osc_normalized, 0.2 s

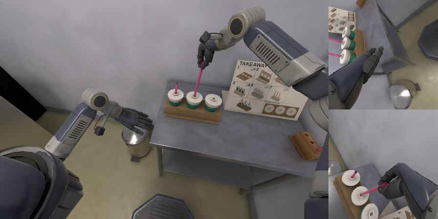R 661 -35 327, 6 3 -100, 85 52 7, 2, tips 16 36 124, 21 52 126, 4 54 126, -13 47 122, -27 49 109. L 405 251 101, 11 22 -97, -25 95 19, 29, tips 56 -104 74, 27 -143 97, 5 -153 101, -18 -145 97, -40 -123 85. Base. Camera 109 17 648, 63 14 -77, 21 -98 0

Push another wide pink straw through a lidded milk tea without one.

[-0.003, -0.002, -0.044, 0.000, 0.000, 0.000, 1.00, 0.000, 0.000, 0.000, 0.000, 0.000, 0.000, 0.000, 0.000, 0.000, 0.000, 0.000, 0.000, 0.000, 0.000, 0.000, 0.000, 0.000, 0.000, 0.000, 0.000, 0.000, 0.39, 0.000, 0.000, 0.000, 0.000, 0.000, 0.000, 0.000, 0.000, 0.000, 0.000, 0.000, 0.000, 0.000, 0.000, 0.000, 0.000, 0.000, 0.000]
